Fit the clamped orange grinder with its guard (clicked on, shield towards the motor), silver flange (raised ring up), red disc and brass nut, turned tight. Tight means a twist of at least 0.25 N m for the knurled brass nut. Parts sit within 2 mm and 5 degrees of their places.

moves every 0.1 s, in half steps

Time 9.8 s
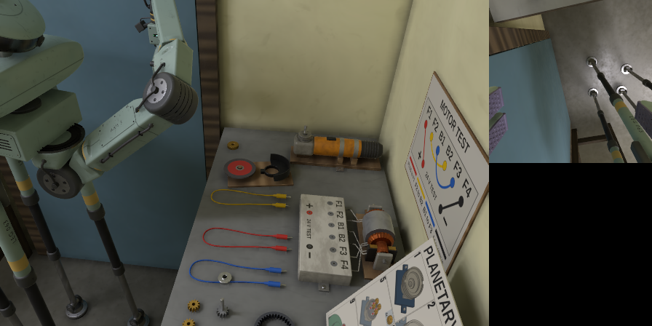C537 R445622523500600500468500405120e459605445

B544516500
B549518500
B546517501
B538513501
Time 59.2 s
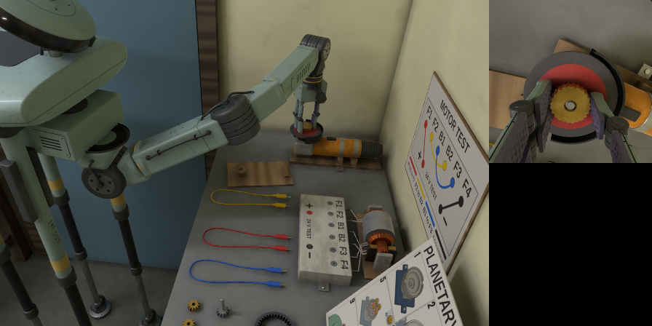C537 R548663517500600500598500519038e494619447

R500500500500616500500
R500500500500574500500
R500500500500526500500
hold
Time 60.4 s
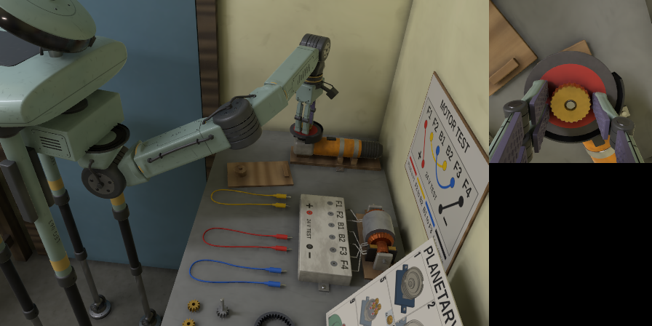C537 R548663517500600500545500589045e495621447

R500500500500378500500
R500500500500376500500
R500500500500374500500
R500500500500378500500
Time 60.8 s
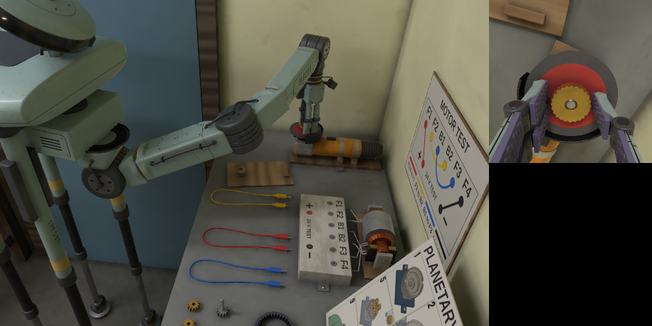C537 R548662517500600500458500591045e496624447

R500500500500378500500
R500500500500380500500
R500500500500376500500
R500500500500378500500
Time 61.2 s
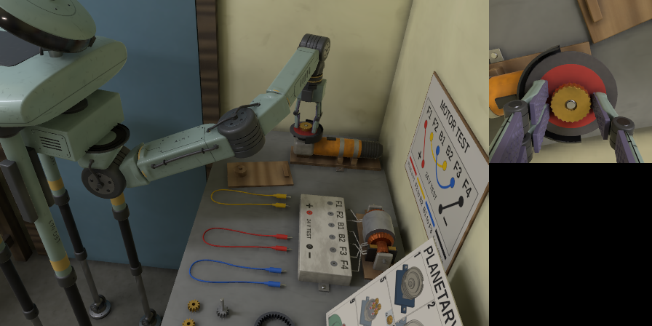C537 R548663517500600500403500525045e497627447

R500500500500380500500
R500500500500376500500
R500500500500378500500
R500500500500376500500
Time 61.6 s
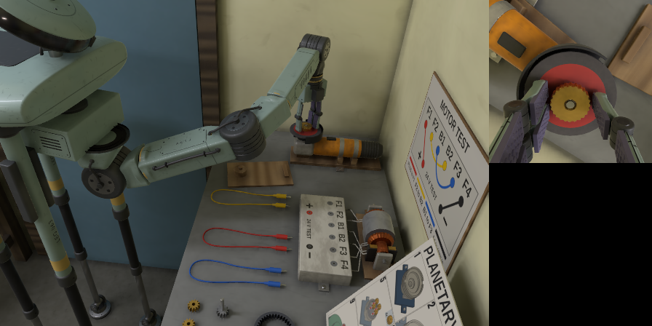C537 R548662517500600501421500439045e498629447

R500502500498378500500
R500500500498380500500
R500500500500378500500e498496500
R500500500500378500500
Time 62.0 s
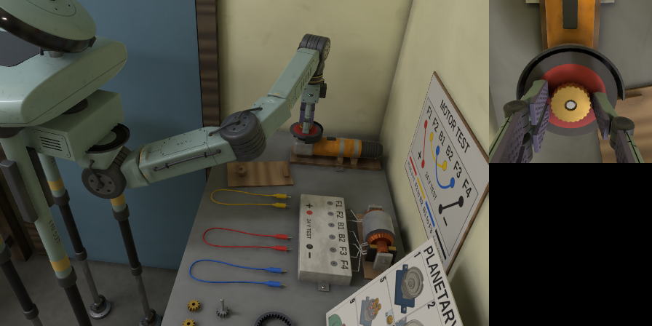C537 R548663517500600500497500400045e499630447

R500500500500394500483
R500500500500476500500
R500500500500568500500
R500500500500614500500
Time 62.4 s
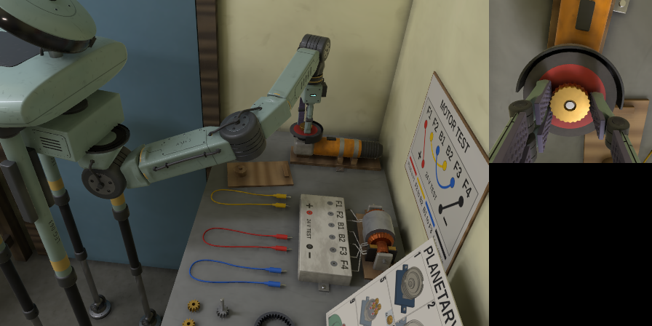C537 R548663517500600500484500401038e498629447

R500500500500620500500
R500500500500620500500
R500500500500624500500
R500500500500622500500
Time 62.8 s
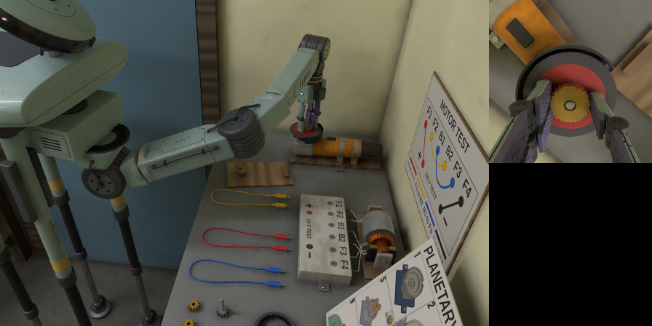C537 R548663517500600500419500442038e498627447

R500500500500624500500
R500500500500622500500
R500500500500622500500
R500500500500622500500
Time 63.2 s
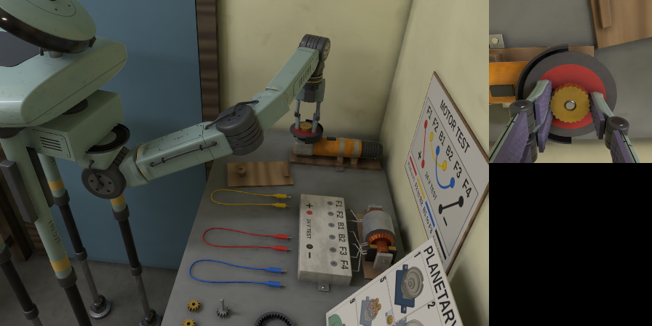C537 R548663517500600500404500527038e497625446

R500500500500622500500
R500500500500620500500
R500500500500622500500
R500500500500622500500
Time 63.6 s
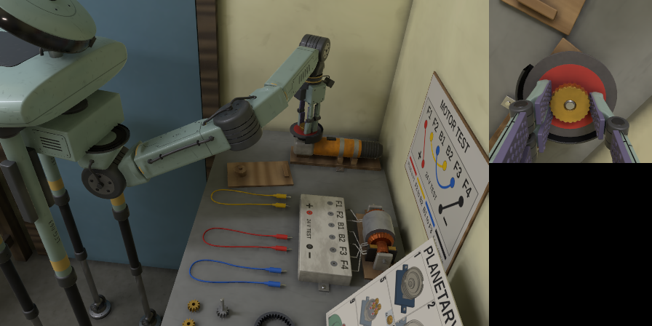C537 R548663517500600500460500592038e495622446

R500500500500624500500
R500500498500624500500
R500500498500622500500
R500500498500622500500e500498500
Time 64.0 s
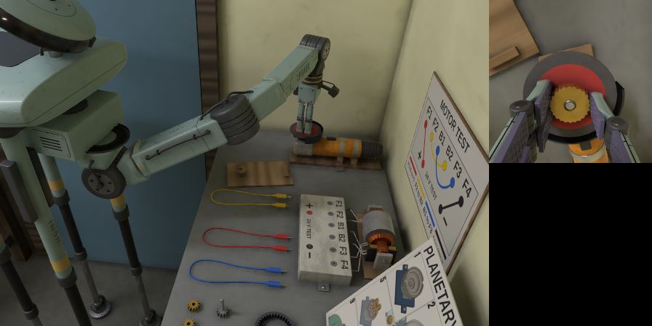C537 R548663518500600500547500588038e494618447

R500500498500622500500
R500500498500624500500e504506500
R500500498500622500500
R500500498500620500500
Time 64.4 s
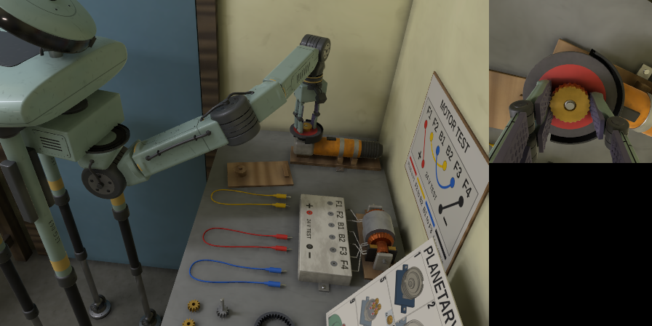C537 R548663517500600500598500519038e494619447

R498500498500616500500
R498500500500574500500
R498500500500528500500
hold
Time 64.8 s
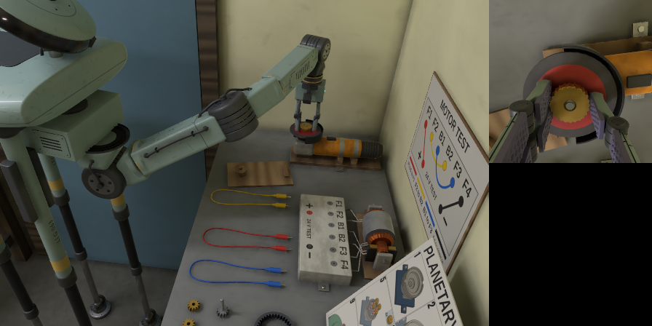C537 R548663517500600500597500474038e493616447

hold
R498500500500448500510
R498498500500398500507
R500498500500378500500
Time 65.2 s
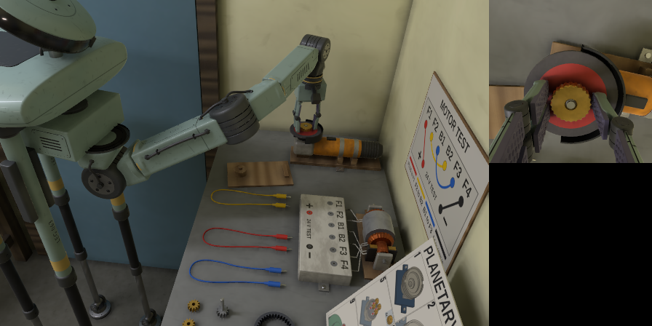C537 R548663517500600500598500521045e493618447

R500500500500376500500
R500500500500378500500
R500500500500378500500
R500500500500378500500
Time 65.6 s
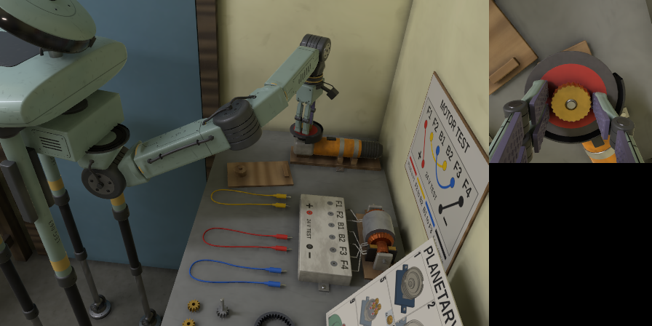C537 R548663517499600500544500590045e495621447

R500500500500380498500
R500500500500378500500
R500500500500376500500
R500500502500380500500
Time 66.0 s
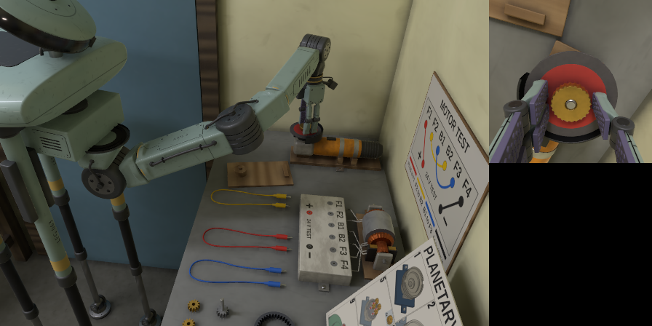C537 R548663517500600500458500591045e496625447

R500500500500378500500
R500500500500378500500
R500500500500380500500
R500500500500380500500
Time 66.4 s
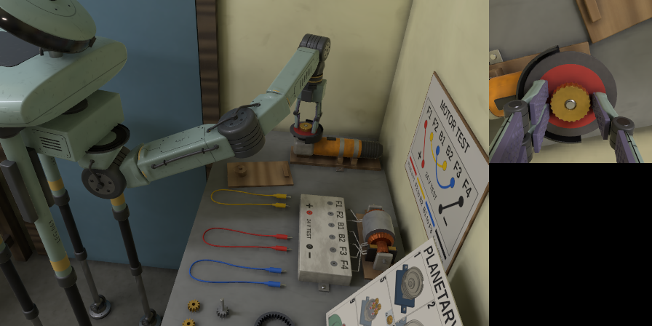C537 R548663517500600500403500525045e497627447

R500500500500376500500
R500500500500376500500
R500500500500376500500
R500500500500378500500
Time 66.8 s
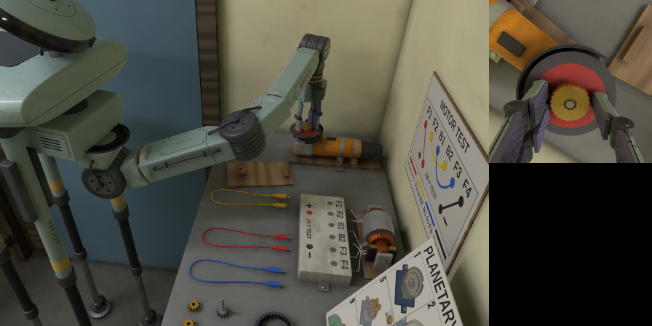C537 R548662517500600500420500440045e498629447

R500500500500378500500
R500500500500376500500
R500500500500378500500e498494498
R500500500500376500500
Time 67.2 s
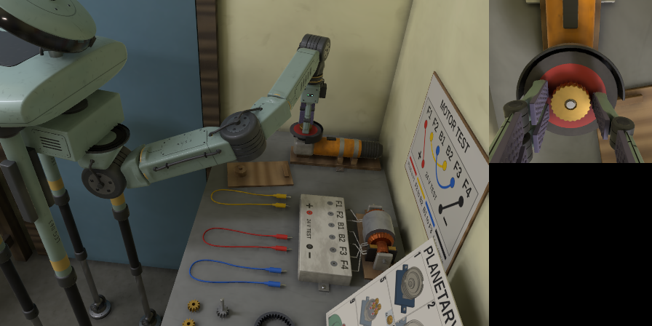C537 R548663517500600500498500400045e499630447

R500500500500394500483
R500502500500476500500
R500500500500568500500
R500500500500612500500
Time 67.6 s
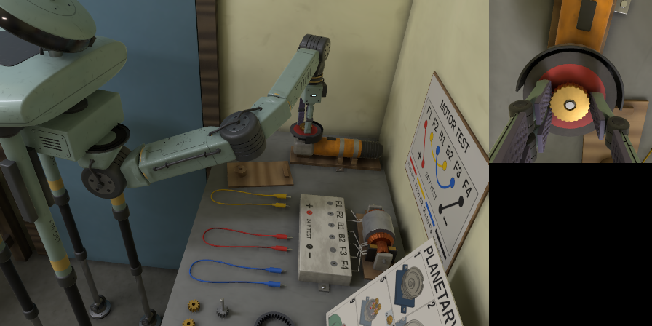C537 R548663517500600500496500400039e498630447

R500500500500622500500
R500500500500622500500
R500500500500622500500
R500500500500622500500
